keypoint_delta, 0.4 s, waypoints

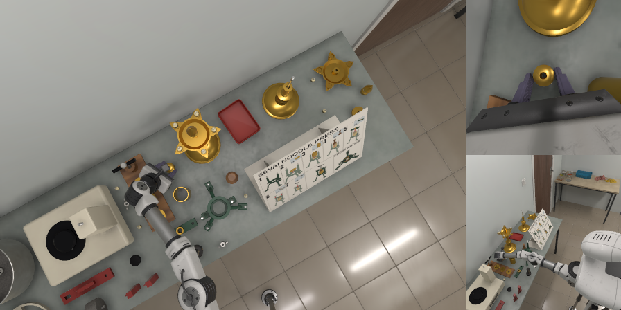R -251 1257 79, 27 87 42, 83 2 -56, 44. Base. Camera 2056, 0 99 10, 100 0 0

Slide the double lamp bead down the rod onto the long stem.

R499493498513499491485499510 B500500500
